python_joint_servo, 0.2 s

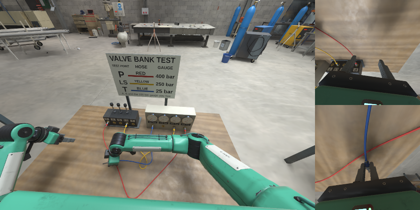R joints 51 -9 -89 87 57 -69 -14, 343 288 51, -12 42 -90, -96 -29 -1, 14. L joints -16 40 37 120 59 -96 -19, 417 536 161, 41 -13 -90, 29 96 0, 70. Torso joints 680. Base. Camera 136 8 706, 73 4 -68, 5 -100 0
right.servo_j([0.893, -0.149, -1.554, 1.527, 0.986, -1.211, -0.243])
right.gripper.move(0.014)
left.servo_j([-0.278, 0.699, 0.639, 2.095, 1.026, -1.673, -0.334])
left.gripper.move(0.070)
torso.move(0.680)
base.move(0.000, 0.000, 0.000)

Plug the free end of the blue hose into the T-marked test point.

right.servo_j([0.905, -0.147, -1.541, 1.548, 0.996, -1.232, -0.232])
right.gripper.move(0.000)
